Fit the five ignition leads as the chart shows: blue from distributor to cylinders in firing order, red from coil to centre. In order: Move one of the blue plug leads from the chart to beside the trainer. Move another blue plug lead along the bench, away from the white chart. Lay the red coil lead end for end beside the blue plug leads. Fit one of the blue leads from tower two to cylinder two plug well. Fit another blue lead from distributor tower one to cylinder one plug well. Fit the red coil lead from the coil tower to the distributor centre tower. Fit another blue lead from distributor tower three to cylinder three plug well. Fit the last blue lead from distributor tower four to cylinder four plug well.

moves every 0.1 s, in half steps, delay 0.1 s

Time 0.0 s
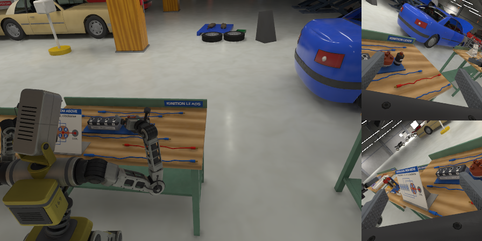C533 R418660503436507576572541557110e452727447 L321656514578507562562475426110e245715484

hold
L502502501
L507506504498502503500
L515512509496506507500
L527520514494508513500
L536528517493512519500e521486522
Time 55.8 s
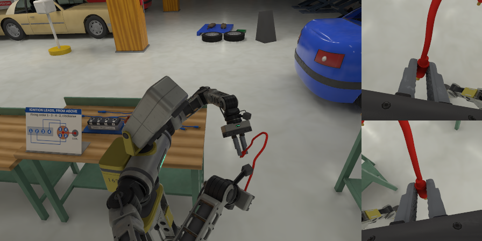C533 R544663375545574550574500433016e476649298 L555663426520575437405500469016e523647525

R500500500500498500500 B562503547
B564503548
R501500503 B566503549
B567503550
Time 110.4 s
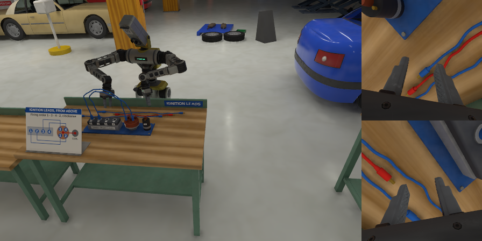C533 R339728652487596477449474418040e299664719 L425722641512596474463529588040e489655663

R525512513520482524500 L539516517517522475503
R527512514523482523500 L540516515517522475500
R527512517523482523504 L540518515517522475500
R528512515521482522500 L542518516516522477500
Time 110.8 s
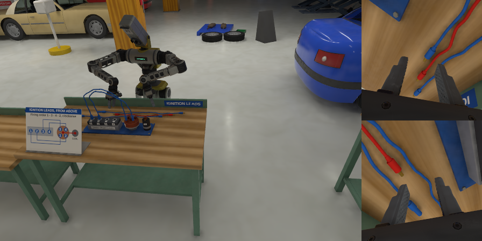C533 R345731655472595490466481408040e308663710 L434726644526595483484521596043e488655663

R530512516521482522500 L543520517519524476500
R534514518520482524500 L548524517519524476500
R542518519519482523500 L554532519517522475503
R554524523521482522500 L564544522517522475500
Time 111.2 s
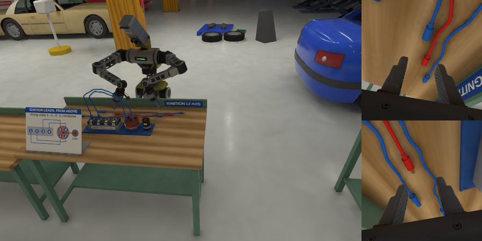C533 R352734658456590500482491402044e320664702 L444731648541591490505509600044e489657663

R547520519517486518500 L552538518513516482500
R523508509 L525518508505508491500
R503502502
hold
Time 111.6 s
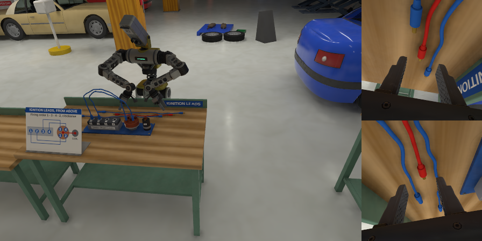C533 R360737662447584505490499400044e332667696 L453737651550586492515500599046e491660663

hold
hold
hold
hold
R483524501500500500492 L517522499500496500492e506502501
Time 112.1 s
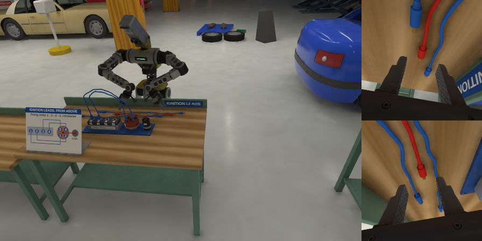C533 R360737661447585505490499400044e332667697 L452737651550586492515500599046e490660663

R468546502500500500483 L533546496500494500484
R464552502 L538554495500494500500
R467550504 L537550497500494500500
R476540502500500500500 L527538498
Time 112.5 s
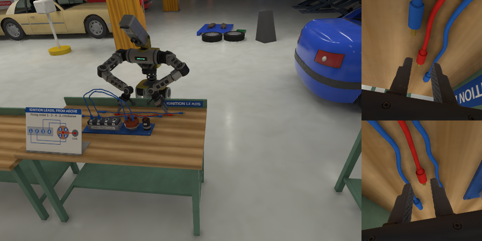C533 R354745662447585505490500401027e329670698 L458745650550586494512500599030e493662664

R485530502 L517530499
R488522500 L513524498
R492520502 L510520499
R495512501 L505512499
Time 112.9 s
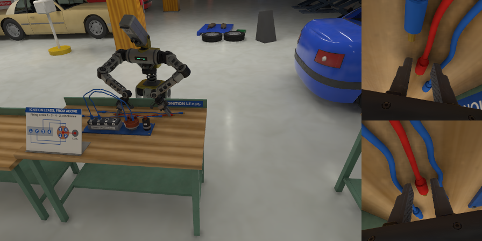C533 R350752662447585505490500401027e328674699 L463752650550586495510500599030e494666665

hold
hold
R497506501502500501473 L502506501500500500470
hold
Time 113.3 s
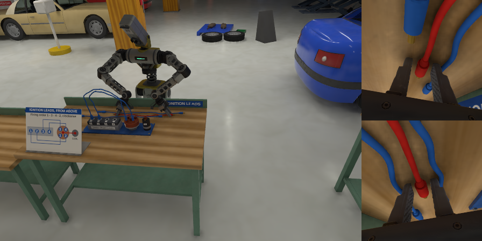C533 R350753662447585505490499401027e328674699 L463753650550586495510500599030e495666665

hold
hold
hold
hold
R502474497498502499500 L497474498501498503500
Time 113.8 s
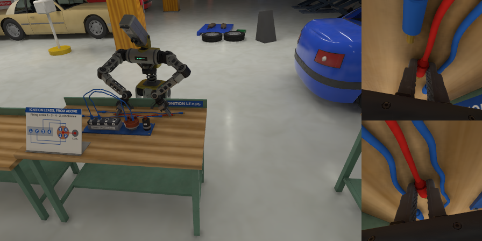C533 R350753663447584506490500401015e328675699 L463753650550586495510500599016e495666665

R510442495497502498500 L489442498500498504500
R524416496492506490500 L476418502497496510500
R532408498487512483500 L467408504494492517500
R536404494484516476500 L463404503492488525500e530456520
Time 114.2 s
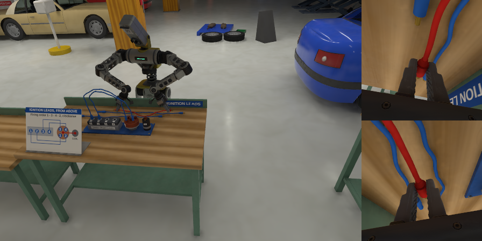C533 R353739662451587503486496401015e325668699 L460739650545589494507503600016e498661667

R539404493482516475500 L461404502492488528500
R538410491481516474500 L462410498491488530500
R536422487481516474500 L465420493491488530500
R533436480482516472500 L467436485490488529500
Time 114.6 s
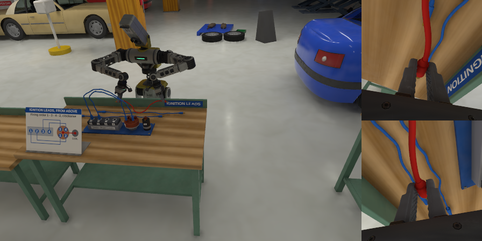C533 R362719660469595495472486405015e319658702 L451719650525596491497510599016e505653672

R532450475482516472500 L470448480490488529500
R529462471481516474500 L475458476491486530500
R529470468481518474500 L478466470491486530500
R528478466481518474500 L480476467490488529500
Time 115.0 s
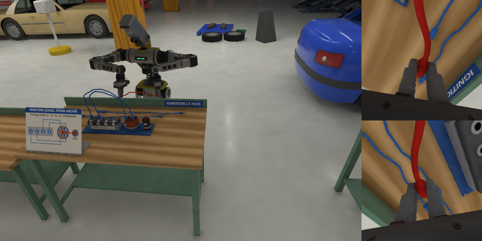C533 R368708654487598483457479412015e316655704 L445707645504599485483515597016e510651676

R526486462481516474500 L480480464489488530500
R524488461479516473500 L481484463490488532500
R522490460479516473500 L483488462490488532500
R523494462479516473500 L482490464489486530500
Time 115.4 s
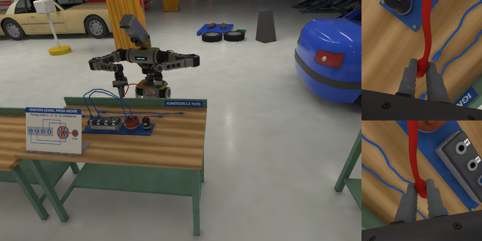C533 R374705646504595469441477422015e314657705 L441703637483596477471517594016e515652680

R523494462479516473500 L482490464489486530500
R522494464481516474500 L485492463490488532500
R520496463481518474500 L485494463490488532500
R520498463479518473500 L486496466489486530500
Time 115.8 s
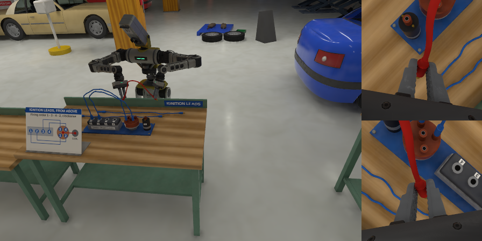C533 R379703637517587454427480434015e312662706 L437701629464587467457515589016e518655684

R519500465479516473500 L485496467487486532500
R518502466481516474500 L486500468489486533500
R518504466481516474500 L488502467489486533500
R518506466481516474500 L488504467489486530500
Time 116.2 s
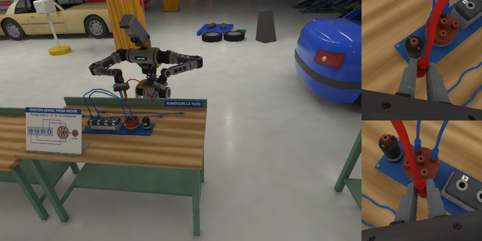C533 R383704629527574438416487447015e312668708 L434701621448573456444510582016e521658687

R516506465480516476500 L485506467490488529500
R515508464483514478500 L483510466491490527500e498504492
R515512460485512482500 L481512463493490524500
R515518453488510486500 L476516459493492519500
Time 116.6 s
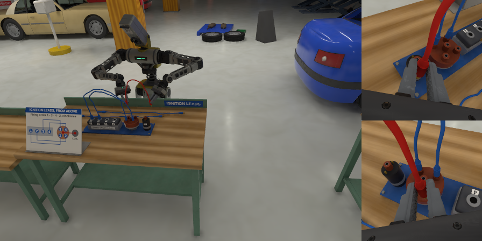C533 R387705621531560426409496459015e314677708 L431703614438557446436503576016e521660688

R515522448492506490500 L470522456494494513500
R516528442496504495500 L464526452
R514528443 L463528454
R507520465 L477518472
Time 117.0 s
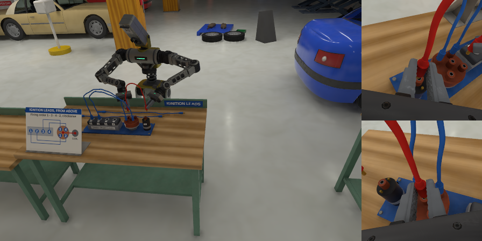C533 R390711609531554422407500463015e322683705 L423708604436550442433500574016e515663680

R502506489 L494506491
L500498500500500500500
hold
hold
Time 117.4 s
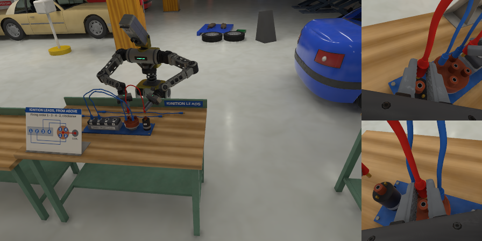C533 R391712606531554421407500463015e325683703 L421709601436550442433500574016e511664677

hold
hold
R505512503 L499510506
R508522507 L497522510
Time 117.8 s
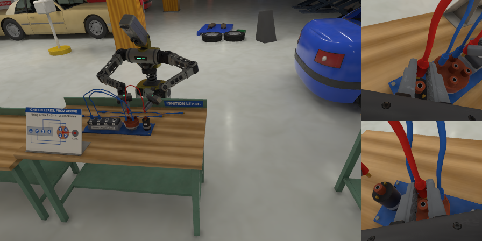C533 R391712606531554421407500463015e325683703 L421709601436550442433500574016e511664677

R509526508498498499500 L497526510
R509524508 L497524510
R506522506 L498522508
R503518502 L498520503
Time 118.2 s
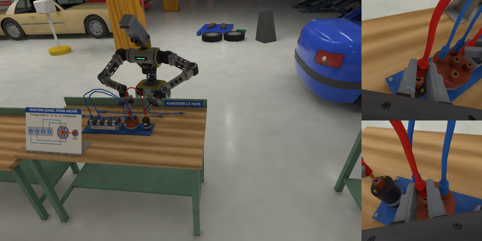C533 R393718608532553421407500462015e326687704 L421715604436550442433500574016e511667677

R500516500 L499518502
R500516500502500501500 L500516500
R500518500 L500518500501500498500
R500524500 L500522500
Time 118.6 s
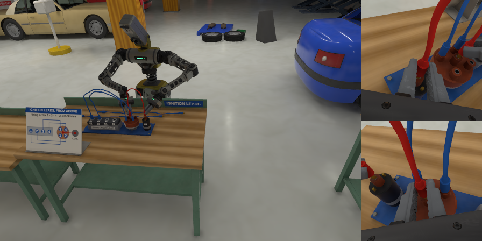C533 R393720608532552421407499462015e327689705 L420718604436549442433500574016e511670677

hold
hold
R499508502
hold
L502508501
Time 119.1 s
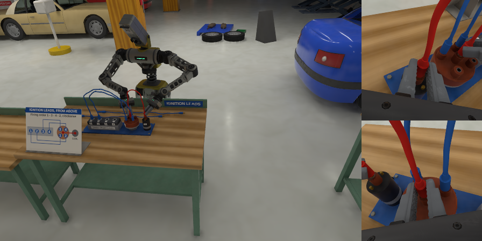C533 R393722608532552421407500462015e327690705 L420719604436550442433500574016e511671677

R500514500e502496497 L500514500
R501522498504500500500e505496496 L500520500504500498500
R501526498 L500526500
R501532498506500501500 L500532500
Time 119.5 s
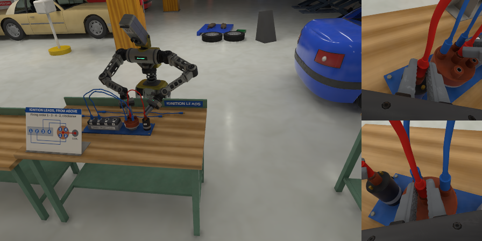C533 R393722608532552421407500462015e328689705 L420720604436550442433501574016e510671677

R502534497 L500536500
R502532497 L500536500e492502493
R501532498
R501530498
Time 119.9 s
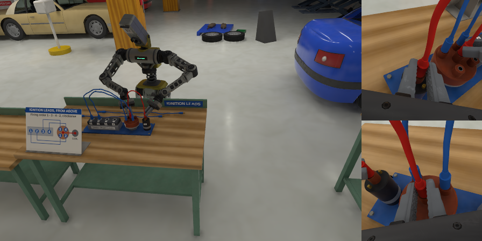C533 R393724608532552421407500462015e328689705 L420721604435549441433501574016e510672677

R501524498 L500524500
R501518498504500500500 L500518500
R501510498 L500510500504500498500
R501504498502500501500 L502504501
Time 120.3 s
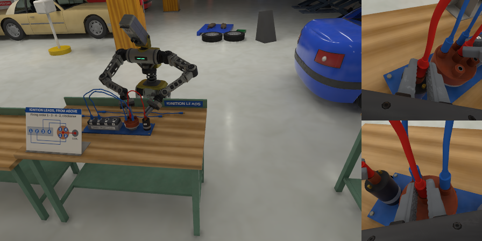C533 R393724608532552421407500462015e328690705 L420721604436549442433500574016e510671677

R500500500 L502500501
R500498500 L502498501
hold
L502496501
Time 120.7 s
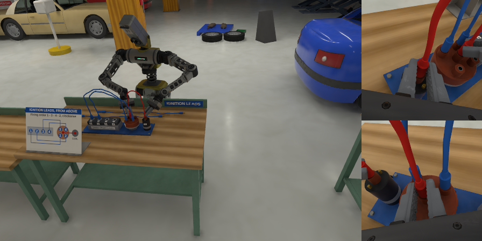C533 R393724608532553421407500462015e327690705 L420721604436550442433500574016e510671677

hold
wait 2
R500498500500500500510 L502496501500498500510
hold
L502498501500500500500
